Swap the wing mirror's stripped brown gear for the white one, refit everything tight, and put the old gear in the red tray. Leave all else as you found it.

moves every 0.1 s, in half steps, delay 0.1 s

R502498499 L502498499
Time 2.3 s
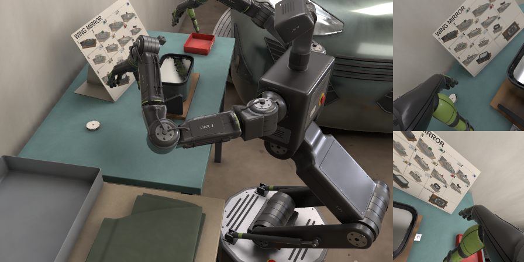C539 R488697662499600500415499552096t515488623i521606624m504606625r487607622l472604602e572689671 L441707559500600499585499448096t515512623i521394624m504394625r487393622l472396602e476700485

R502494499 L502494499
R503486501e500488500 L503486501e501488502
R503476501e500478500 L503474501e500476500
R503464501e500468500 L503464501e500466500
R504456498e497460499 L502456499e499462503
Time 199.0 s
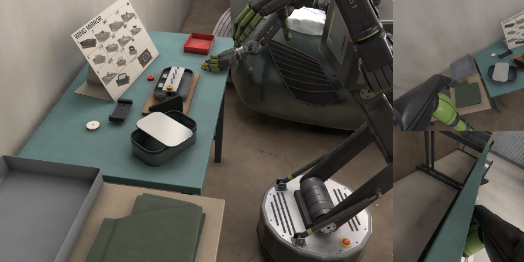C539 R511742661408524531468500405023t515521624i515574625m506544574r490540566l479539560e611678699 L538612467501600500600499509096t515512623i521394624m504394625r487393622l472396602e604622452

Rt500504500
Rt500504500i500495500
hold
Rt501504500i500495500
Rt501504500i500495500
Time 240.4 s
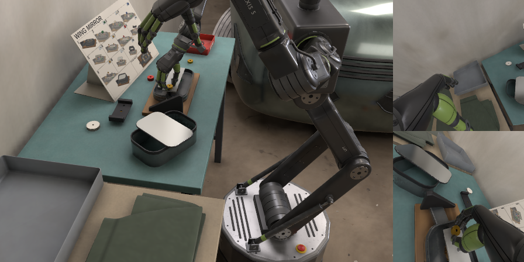C539 R474724592500600500422500438023t516530624i524569625m506567625r489543556l478542551e518635667 L486612460501600500600499508096t515512623i521394624m504394625r487393622l472396602e553622444

Rt500496500i500499500m501500500r500499502l500499501
Rt499496500r501497503
Rt499496500m500500501r500500505l501498505
R502498499500532500500r500499504l501499504e493518499
R501498497500574500500m500501500r500500506l501499506
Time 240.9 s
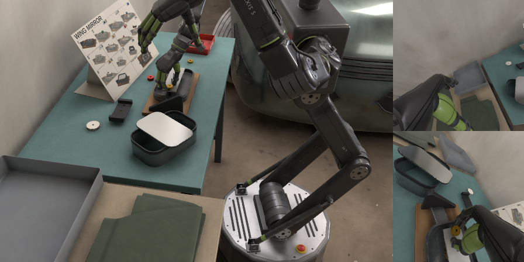C539 R474724592500600500422500438028t515526624i524569625m507568625r490541559l478540552e518635667 L487612460501600500600499508096t515512623i521394624m504394625r487393622l472396602e553622444

R501498497500602500500r500499505e464536459
R501496497501610502500l501499504
R503492497503612501500r500500502l500500502
R504490498503612501500t500499500
R502490499503612501500e459516411
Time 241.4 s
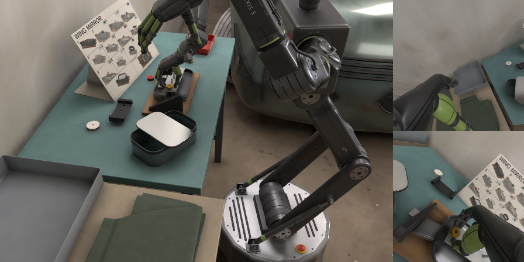C539 R474724591500600499402501520029t515525624i524569625m507569625r490540565l479539559e509642656 L486612459501600500600499508096t515512623i521394624m504394625r487393622l472396602e553622444

R500490500503612501500e466516414
R502492499502612499500e474522422
R503496501502612499500e482506429
R503496501502612499500e487484425
R500496500502612499500e492484438
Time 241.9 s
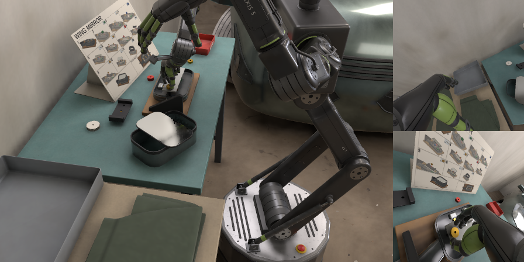C539 R474722591500600499468500595030t515524624i524569625m507569625r490540566l478539560e501646635 L486612459501600500600499508096t515512623i521394624m504394625r487393622l472396602e553622444

R498496501500610500500
R499498503500610500500
R500500504500610500500e496532491
R500500504500610500500
R502502504500610500500
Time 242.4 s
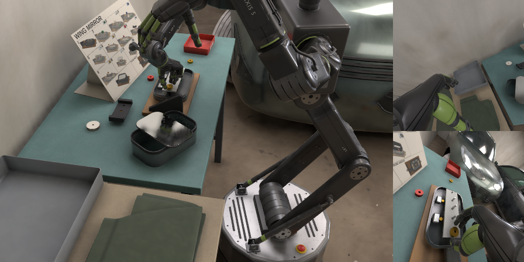C539 R473722591500600500566500575030t515524624i524569625m507569625r490540566l478539560e499649626 L486612459501600500600499508096t515512623i521394624m504394625r487393622l472396602e553622444

R502506504500612500500
R502508505500610500500
R502508505501610502500i499501500
R502506505501610502500t500504500i499497500m500496500e524504584
R501502506499610503500
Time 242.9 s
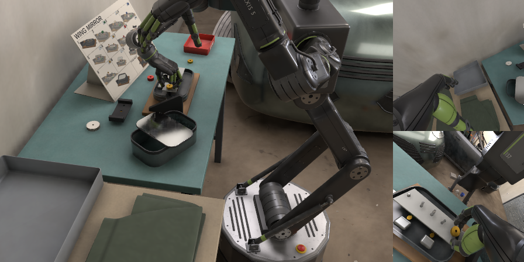C539 R473724591500600500598500481030t515524624i524569625m507569625r490540566l478539560e502655639 L486612459501600500600499508096t515512623i521394624m504394625r487393622l472396602e553622444

R502498505498612501500t500504500m500496500
R502498505498612501500t500503500i500502500m500501500e546484594 Le498502501
R502496504498582501500t500503500
R501496502499538503500t500503500
R503498501t500503500i500501500
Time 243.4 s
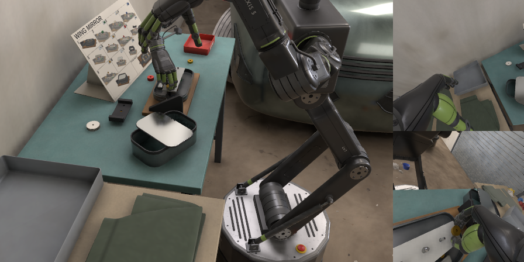C539 R473724592501600500541500409024t515529624i524569625m507568625r490540566l478539560e511652661 L487611460501600500600499508096t515512623i521394624m504394625r487393622l472396602e553622444

Rt500503500
Rt500503500
R503498501500494500500t500499500i500501500
R502498499500458500500t500506498i500497500m500497499r500500499l501500499
R501498497500414500500t501513496i499494499m499493498r500500497l501500497
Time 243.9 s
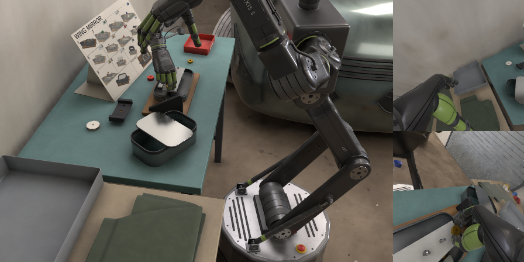C539 R473724592500600500538500408022t515532624i524570625m507568625r490540566l478539560e512652662 L486612460501600500600499508096t515512623i521394624m504394625r487393622l472396602e553622444

R501500497500392500500t501509498i500496500m500495499
R501498497500388500500t500510497i500496499m500495498r500500497
R503498497500388500500t500512496i500495499m500494498r500500497l501500498
R504498498500388500500t500514495i499493498l501500498
R504498500500388500500t500516494i499493498m500492497r500500497l500500498
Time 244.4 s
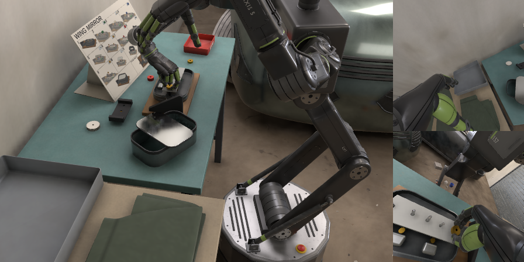C539 R473724591500600499597500475018t516534624i524568625m506566625r490540562l479539556e502655640 L486612459501600500600499508096t515512623i521394624m504394625r487393622l472396602e553622444

R504498500500388500500t500518493i499492498r500500497l500500498e489482435
R504496500501388502500t500519493m500491497l500500498
R505496502501388502500r500501497l500501498
R505498502503388501500i498492498l500501498
R504498505502388499500
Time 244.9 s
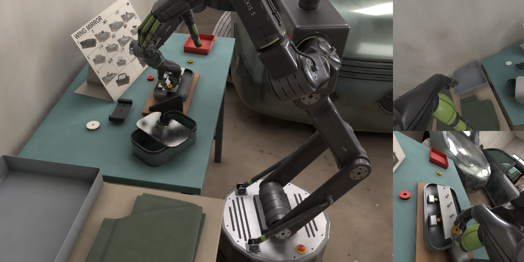C539 R473724590500600499562501578017t516535624i524567625m506566625r490541558l479540553e499649626 L487612459501600500600499508096t515512623i521394624m504394625r487393622l472396602e553622444

R504498505500388500500
R504498505500390500500r499501499l500501499
R503498507500390500500e508460529
R501498508498390501500e512460543
R501498508498390501500r500502499e516464552
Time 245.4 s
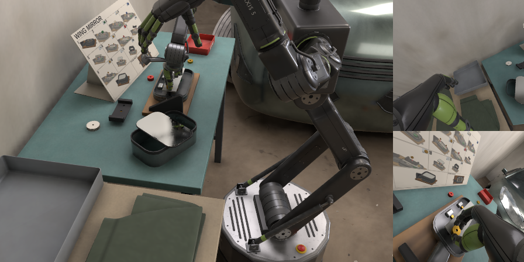C539 R474724590500600500473500596017t516534624i523567625m506565625r490542556l478541551e501641630 L487612459501600500600499508096t515512623i521394624m504394625r487393622l472396602e553622444

R501498506500390500500
R499498507500390500500e527492586
R499498507497390499500e538514610
R499498507497390499500e549532616
R498500505498390501500t500516494i499494498m500494497e555528605
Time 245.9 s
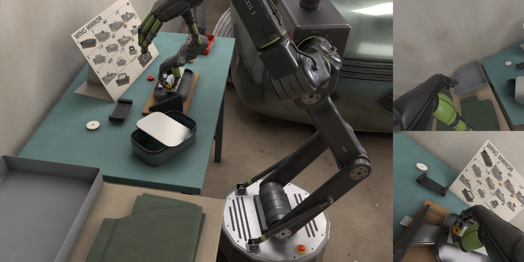C539 R475724591501600500403501526017t516534624i523567625m506565625r490543555l478541551e507637651 L487612459501600500600499508096t515512623i521394624m504394625r487393622l472396602e552622444

R496500506496392502500t500506498i500498499m500498499
R497500503497398499500t500499500i500501500m500501500
R496498502497430499500t500497500i500503500m500503500
R496498502496470500500t499496500i500503500m500504500
hold
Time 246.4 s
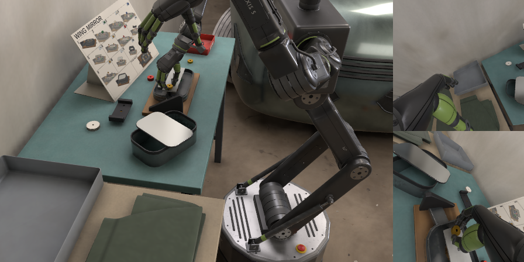C539 R474724592500600501420501440021t516532624i524568625m506566624r490543555l478541551e518636667 L487611460501600500600499508096t515512623i521394624m504394625r487393622l472396602e552622444

Ri500499500m500500501
Ri500496500m500499500
Rt500501500
R503498501500514500500
R502498499500552500500e489526494
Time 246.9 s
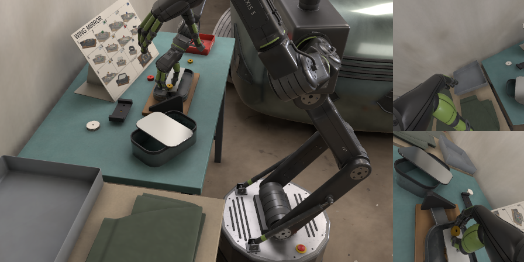C539 R474724592500600500422500438024t516529624i524567625m506568625r490543555l478541551e519636668 L487612460501600500600499508096t515512623i521394624m504394625r487393622l472396602e552622444

R504498498501590502500
R502496499501608502500
R501494497501610502500e447520420
R501492497503610501500
R501490497503612501500
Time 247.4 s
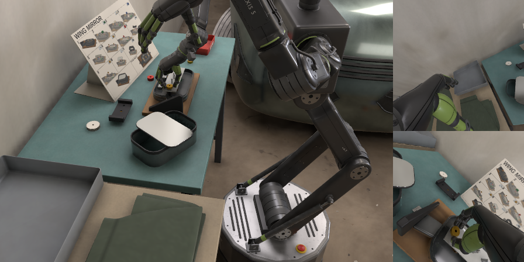C539 R474724592500600499401500510024t515529624i524567625m506568624r490543555l478541551e511643659 L487612460501600500600499508096t515512623i521394624m504394625r487393622l472396602e553622444

R501488497502612499500
R502490499502612499500e470520417
R503494501502612499500t500498500r500499501l500500501e477498418
R503498501502612499500t500496500i500501500r500498504l500499504e483486422
R500496500502612499500i500502501m500501501r500497505l500499503e489486431
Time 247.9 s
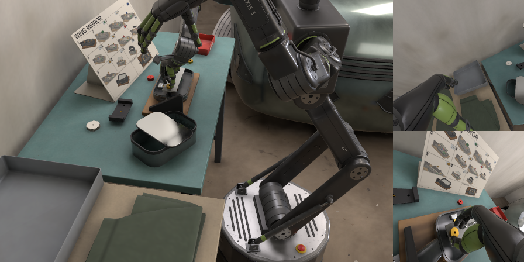C539 R474722591499600499458500591023t515529624i524567625m506568624r490543556l478541551e501646637 L486612459501600500600499508096t515512623i521394624m504394625r487393622l472396602e553622444

R500496500500610500500t500497500r500499506l501498505e493492444
R500496500500610500500m501501501l501500503e496500462
R499498503500612500500r500500502l500500503
R499500503500610500500r500500502l500500502
R500502504500610500500r500500502
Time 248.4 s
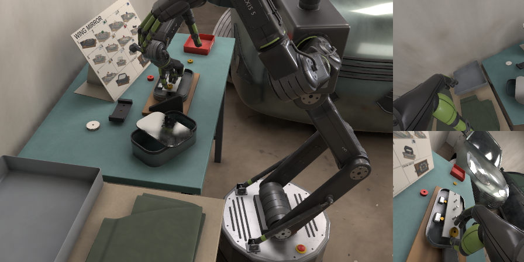C539 R473722591499600500558500581029t515525624i524569626m506569626r490541563l478540557e499646625 L487612459501600500600499508096t515512623i521394624m504394625r487393622l472396602e553622444

R502502504498610501500r500500502
R502506505498610501500r500500502l501500501
R502508505501610502500e510510561
R502508505501610502500t500504501i500495500m500494500l501499501
R500504504500610500500
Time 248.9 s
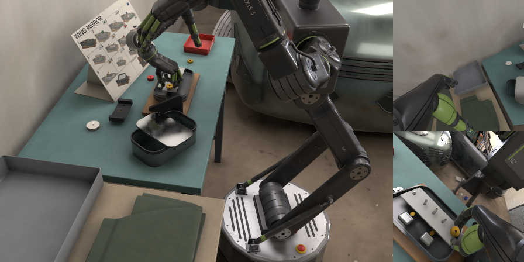C539 R473724591500600500600500491029t515525624i524569626m507569626r490541565l479540559e501652636 L486612459501600500600499508096t515512623i521394624m504394625r487393622l472396602e553622444

R500500504498610501500t500504500i500494500m500494500
R502498505499612503500t500506500i500500499m500500499
R502498505499602503500
R502498504498560501500t500502500
R501496502498520501500t501507498i499492499m499492498r500500499
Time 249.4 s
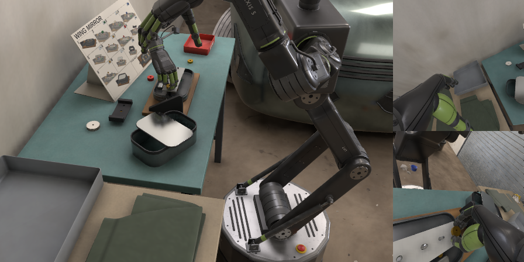C539 R473724592500600501545500411021t515531625i524566625m507567626r490541566l479539559e510651660 L487612460501600500600499508096t515512623i521394624m504394625r487393622l472396602e553622444

Rt501514494i498487497m499487496r500500497l500500498
Rt502521492i498484496m499486495
R501498502501488502500m500489496r500500497l501500497
R501498502499448503500i497487496r500500497e474504457
R500498500499408503500l501501497
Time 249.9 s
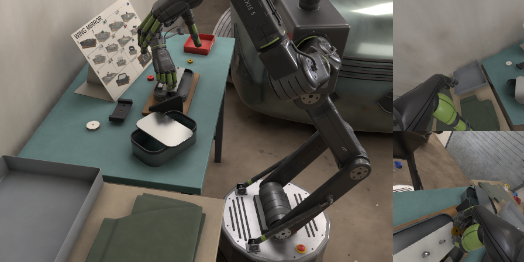C539 R473724592501600500540500408016t515532624i525564625m506563625r490540563l479539557e511650661 L486612459501600500600499508096t515512623i521394624m504394625r487393622l472396602e553622444

R500498500501390502500r500500497
R499498498500386500500
R499498498500386500500i498487496r500501497l500500498
R500498500500386500500
R502498499501388502500
